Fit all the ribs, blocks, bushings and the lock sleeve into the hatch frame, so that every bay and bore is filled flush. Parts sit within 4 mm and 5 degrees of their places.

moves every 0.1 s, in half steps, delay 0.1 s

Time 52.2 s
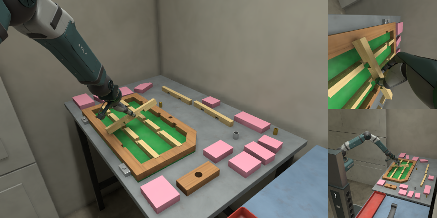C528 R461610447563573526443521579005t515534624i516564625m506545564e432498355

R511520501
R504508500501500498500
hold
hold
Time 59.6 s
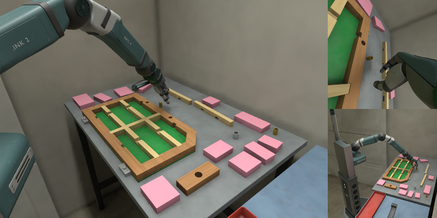C528 R502611482542591497507500600018t515524624i515570625m507544574e443506395

B553496437
B546497444
R501498498 B539498456
B530498467
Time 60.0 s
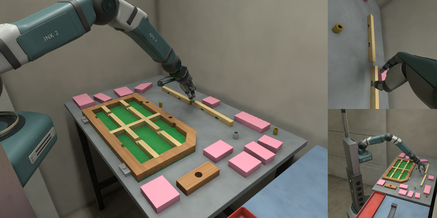C528 R530611484540591490525500597018t515524624i515570625m507544574e456506409

R497498501 B519499478
B508499491
R496496498
hold
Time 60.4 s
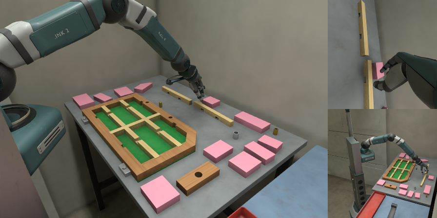C528 R537611485540591488530500595018t515524624i515570625m507544574e462506415

hold
hold
hold
hold
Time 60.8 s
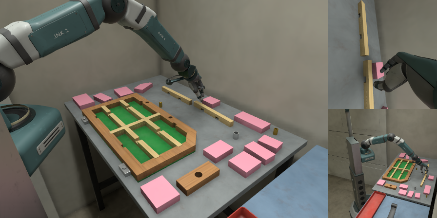C528 R537611484540591488530500595018t515524624i515570625m507544574e461506415

hold
hold
R495500506503504504500 B500500500
R487498518507508508500
R470498545516518519500
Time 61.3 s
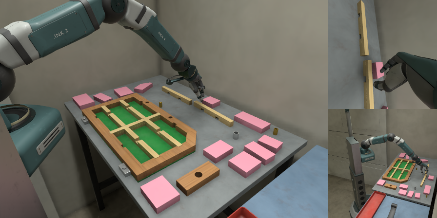C528 R537611485539591488531499595018t515524624i515570625m507544574e461506415

R453498571524530529500
R441498591530542539500
R431500602534548545500
R429502603533548547500
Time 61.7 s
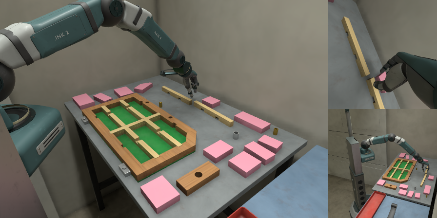C528 R527611499517599498552493585018t515524624i515570625m507544574e458510420

R432508596529546542500
R447520574522536533500
R462528551516524523500
R480520528507514512500
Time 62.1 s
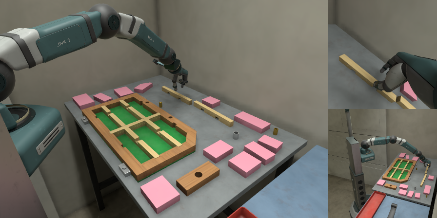C528 R512613520489598518578498563018t515524624i515570625m507544574e453519427

R493508510
R497502501
hold
hold
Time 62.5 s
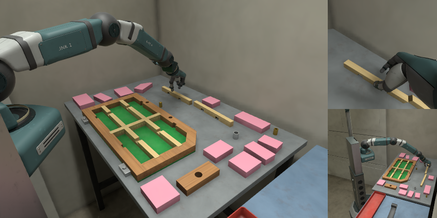C528 R510615523484596522582500558018t515524624i515570625m507544574e452524429

hold
R500504500
R500512500
R498524499
R498530499502500501500
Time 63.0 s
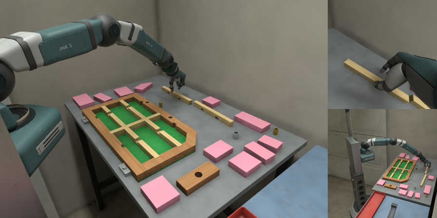C528 R510617523484596522581500558018t515524624i515570625m507544574e452525429

R498528499
R500522500
hold
R500504500500500500500
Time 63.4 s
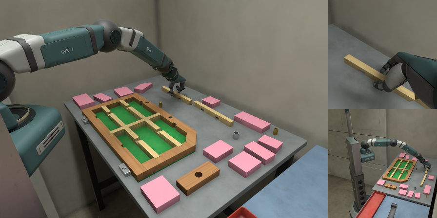C528 R509622523484596522582500558018t515524624i515570625m507544574e452529429

hold
Rt500505500i499496500
hold
Rt500505500i500496500
Rt500504500i500496500
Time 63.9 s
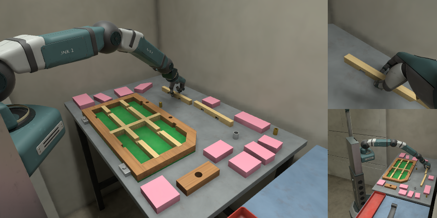C528 R509623523484596522582500558013t515527624i515567625m507544574e452530429

Rt500504500i500496500
Rt500504500i500496500
Rt500504500i501495500
Rt500501499i500498499
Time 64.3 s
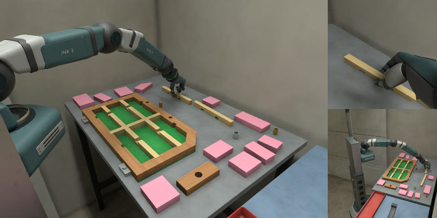C528 R509623523484596522582500558007t515531624i515563625m507544574e452530429

Rt501505498i501495498m500500498
Rt501506498i501495498m500500497
Ri501495499m500500497
Rt500506499m500500497
Rm500500497
Rm500500497
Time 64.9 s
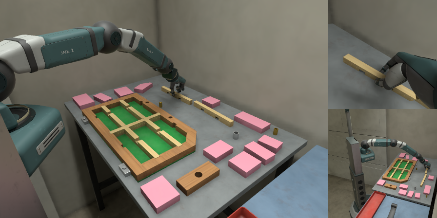C528 R509623523484596522582500558006t515532624i516562625m507544571e452530429

Rm500500497
R500494500
R500482500i501494498m500500497
R496460498501498498500
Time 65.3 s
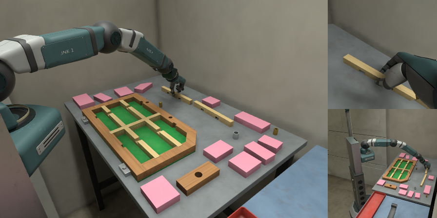C528 R509623523484596522582500558006t515532624i516562625m507544567e452529429

R490434493500494496500
R468414483495486491500
R439408466493472483500
R411408451487460476500
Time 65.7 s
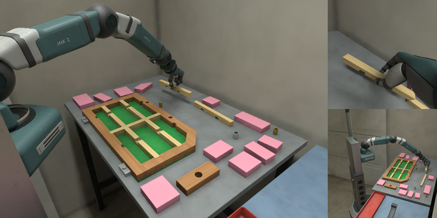C528 R506610522487597521578497562006t515532624i516562625m507544565e450514428

R392410444479450474500
R384428440472446475500
R384454440466444479500
R385478443465442481500
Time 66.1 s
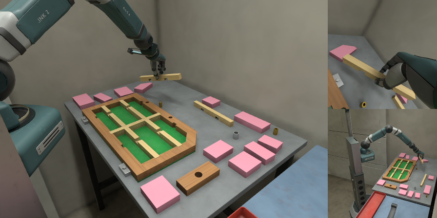C528 R485591509501600505552495585006t515532624i516562625m507544565e438486420

R385492443467440482500
R386500441475440479500
R387502439483438476500
R385502439490438475500t502506498i500495499m500501499
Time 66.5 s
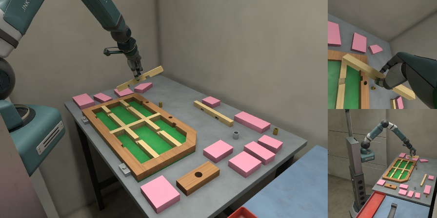C528 R462588495519597488511510599006t515532624i516562625m507544565e427473414

R388502438495438473500
R392504439500438471500
R399504443502440472500
R415510451502450477500t500504499
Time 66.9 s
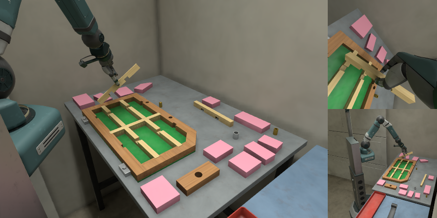C528 R440588482543590499468516593006t516533624i515563625m507545564e416464406

R438520464503464484500
R461522479503478490500
R481514493500490496500
R492506498
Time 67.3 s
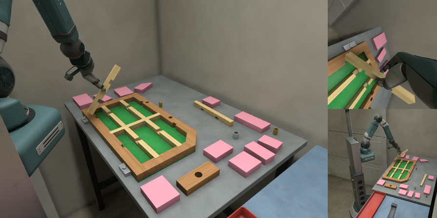C528 R427591474553583515445520581006t516532624i515563625m507545564e411462404

hold
hold
hold
R498500499501496498500
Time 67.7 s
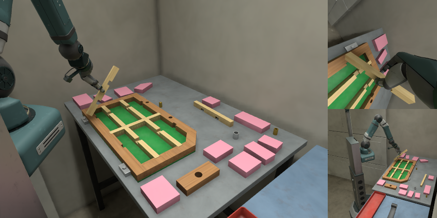C528 R426592474554583515444521580006t516532624i515562625m507545564e410462404

R497500496503492495500
R495504496502490492500
R495510496501490494500t499505499i501494498
R499514497502494496500
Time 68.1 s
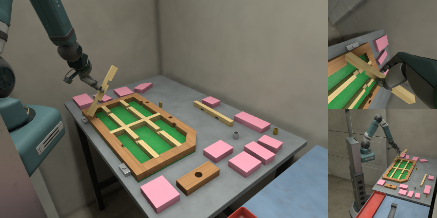C528 R425592474556581519441522578006t516532624i515562625m507545564e410462405

R505516503502498496500
R513518506502498496500
R520520509504498495500
R529526514506498492500
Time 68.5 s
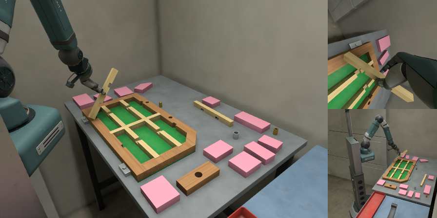C528 R426596474557579522440523576006t515532624i515562625m507545564e411465408

R535534515507498490500
R530532512506498492500
R523526509505498494500
R520524505505498494500
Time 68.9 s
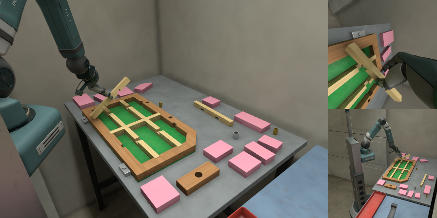C528 R433602477562574526440523576007t515532624i516562625m507545564e414471415

R520528505505498494500
R522536504506498492500
R523544502506498492500
R519540502506498492500
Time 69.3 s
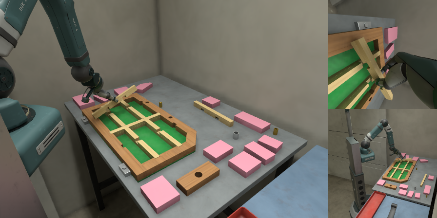C528 R437609479565570530440524576007t515532624i516562625m507545564e417477421

R515532501505498494500
R509520500
hold
hold
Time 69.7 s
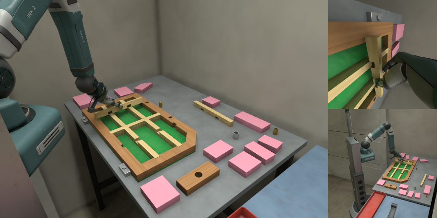C528 R441616479568566533440524577007t515532624i516562625m507545564e420485426

hold
R500488500
R500476500
R500480500
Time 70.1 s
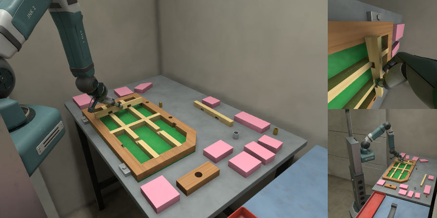C528 R441615479568566532440524577007t515532624i516562625m507545564e420484426

R500490500
hold
hold
hold
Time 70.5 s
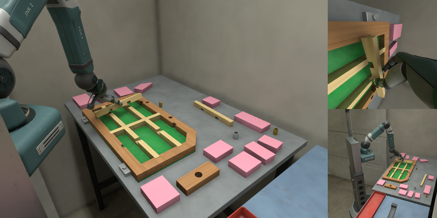C528 R441612479568566533440524577007t515532624i516562625m507545564e420481424

R500498500498504504500
R502498501497506507500
R503504504496508509500
R503512504496508509500
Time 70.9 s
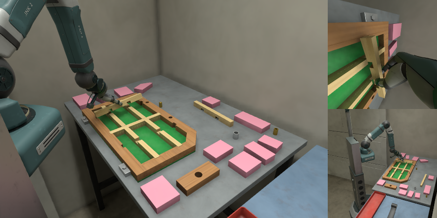C528 R441612479567568530441523578007t515532624i516562625m507545564e420481424

R502516501497506505500
R502516501
R504512506
R504506511503500499500
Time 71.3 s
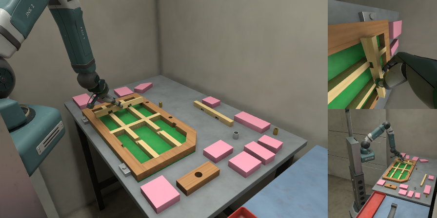C528 R441615480565572526444522580007t515532624i516562625m507545564e420483425

R497502507504500500500
R488502501504500500500
R491502500507498499500
R497502501508498497500t501507498i500496499
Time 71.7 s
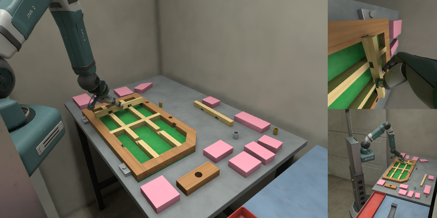C528 R441616481565571528444520580007t515532624i516562625m507545564e420484426

R499502502508498497500
R499500502509498495500
R499502502
R500504500
